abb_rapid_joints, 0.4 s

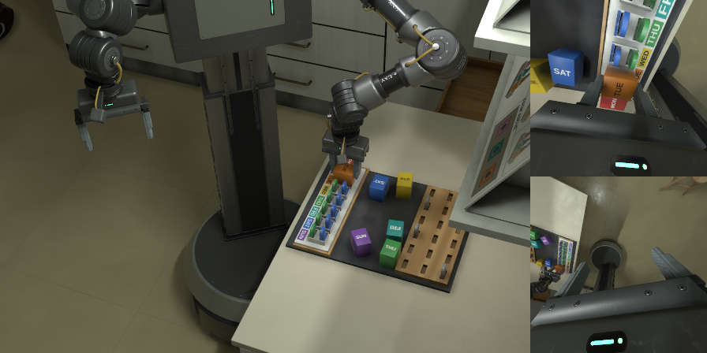R joints 141 27 -135 87 -78 45 136, 543 -326 521, 0 0 -100, 0 -100 0, 110. L joints 79 26 -122 122 -63 -24 147, 335 202 74, -6 1 -100, -58 -81 3, 51. Torso joints 877. Base. Camera 1781 -226 1606, -69 10 -71, 22 97 -7
T_ROB_R: MoveAbsJ [141.1,27.2,-135.0,86.7,-77.5,44.6,136.3], vmax, fine, tool0;
T_ROB_R: g_MoveTo 110.0;
T_ROB_L: MoveAbsJ [79.1,26.3,-121.8,122.3,-63.1,-23.6,146.6], vmax, fine, tool0;
T_ROB_L: g_MoveTo 50.6;
Set_torso [877.1];
Set_base [0.0,0.0,0.0];

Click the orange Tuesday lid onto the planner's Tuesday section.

T_ROB_R: MoveAbsJ [140.9,27.0,-135.2,86.3,-77.5,44.7,136.1], vmax, fine, tool0;
T_ROB_L: MoveAbsJ [76.3,26.2,-122.6,121.7,-61.9,-29.8,145.7], vmax, fine, tool0;
T_ROB_L: g_MoveTo 40.6;
Set_base [-0.1,0.0,0.0];
